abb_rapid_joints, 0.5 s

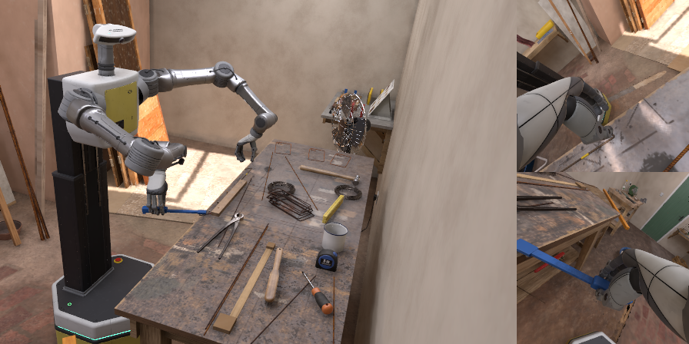R joints 73 36 -93 122 -116 110 5, 400 -155 10, 10 6 -99, 21 -98 -4, 18, tips 18 44 131, 27 77 137, 8 79 138, -11 82 132. L joints 81 69 -111 74 -64 83 9, 552 437 44, 17 0 -99, 98 -4 17, 32, tips 15 -27 134, 25 -74 136, 7 -75 135, -11 -75 131. Torso joints 783. Base. Camera 1164 -1472 865, -25 88 -41, 94 31 9
T_ROB_R: MoveAbsJ [73.4,35.7,-93.1,122.5,-116.3,110.4,4.6], vmax, fine, tool0;
T_ROB_R: g_MoveTo 17.9;
T_ROB_R: Set_thumb [17.8,44.3,131.0];
T_ROB_R: Set_index [27.1,77.3,137.4];
T_ROB_R: Set_middle [7.7,79.5,138.2];
T_ROB_R: Set_ring [-11.2,81.7,132.2];
T_ROB_L: MoveAbsJ [81.1,69.0,-110.9,73.8,-63.7,83.1,8.8], vmax, fine, tool0;
T_ROB_L: g_MoveTo 31.6;
T_ROB_L: Set_thumb [14.7,-26.7,134.0];
T_ROB_L: Set_index [25.0,-74.5,135.6];
T_ROB_L: Set_middle [6.8,-74.6,135.2];
T_ROB_L: Set_ring [-11.0,-75.2,130.9];
Set_torso [782.9];
Set_base [0.0,0.0,0.0];

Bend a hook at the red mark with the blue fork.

T_ROB_R: MoveAbsJ [81.8,22.2,-96.4,104.9,-95.4,102.3,23.9], vmax, fine, tool0;
T_ROB_R: g_MoveTo 3.1;
T_ROB_R: Set_thumb [19.9,67.7,119.7];
T_ROB_R: Set_index [22.4,45.0,126.2];
T_ROB_R: Set_middle [6.0,55.3,129.8];
T_ROB_R: Set_ring [-11.1,75.9,130.7];
T_ROB_L: MoveAbsJ [80.9,68.8,-110.9,73.1,-63.5,83.2,8.2], vmax, fine, tool0;
T_ROB_L: Set_thumb [14.8,-27.2,134.0];
T_ROB_L: Set_index [25.0,-73.8,135.6];
T_ROB_L: Set_middle [6.8,-74.0,135.2];
T_ROB_L: Set_ring [-11.0,-74.6,130.9];
Set_base [-0.3,0.5,0.1];
